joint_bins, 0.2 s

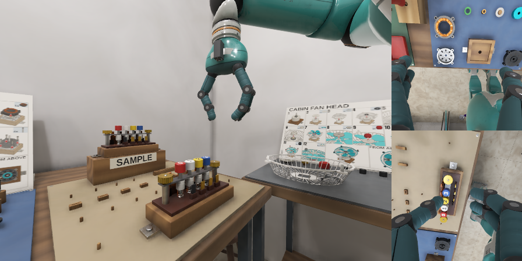R joints 87 115 -35 131 -60 96 35, 338 -339 187, 4 -2 -100, -97 -22 -3, 40, tips 0 -29 146, 12 28 147, -12 28 147. L joints 142 90 -83 107 -60 107 -38, 423 285 272, 0 0 -100, 0 -100 0, 126, tips 0 75 145, 12 -74 147, -12 -74 147. Torso joints 387. Base. Head -46 1. Camera 158 -65 157, 70 -72 -2, -72 -70 0

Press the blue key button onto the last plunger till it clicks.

129 132 128 127 131 129 125 81 128 128 128 128 128 128 128 128 128 128 128 128 128 128 128 128 255 128 128 128 128 128 128 128 128 128 128 128 128 128 128 128
